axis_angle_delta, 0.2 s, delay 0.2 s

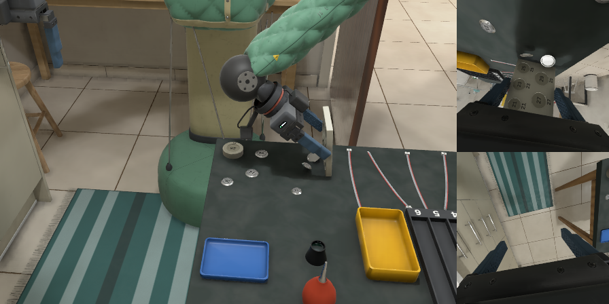R 852 -237 258, 0 0 -100, 0 100 0, 110. L 778 304 70, 0 79 -62, -100 -1 -1, 88. Camera 1536 179 600, -79 -7 -61, -9 100 0

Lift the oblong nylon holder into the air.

right position: 0.2 0.2 -0.1; rotation: -0.59 0.77 0.27 0.1
left position: 0.1 0.1 -0.1; rotation: 0.39 0.66 -0.64 0.5; gripper: 6.0
